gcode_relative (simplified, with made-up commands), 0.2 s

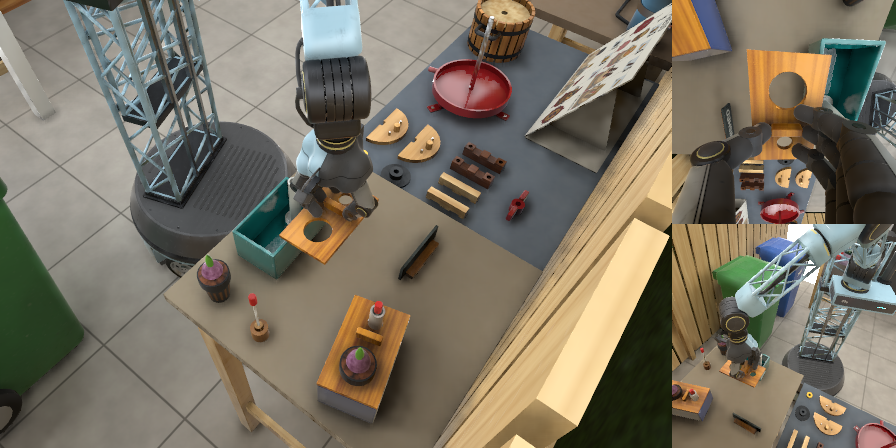R 612 -488 162, 0 10 -100, -96 29 3, 39, tips 0 -28 175, 30 21 176, 0 34 179, -30 23 177. Camera 775 -1031 901, -17 55 -82, 95 32 2

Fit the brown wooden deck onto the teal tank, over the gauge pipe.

G91 G1 X-37.8 Y3.7 Z19.7 A-0.3 B0.2 C0.7 S23.9
M100 (thumb) 0.0 -1.0 0.3
M100 (middle) 0.0 1.2 0.3
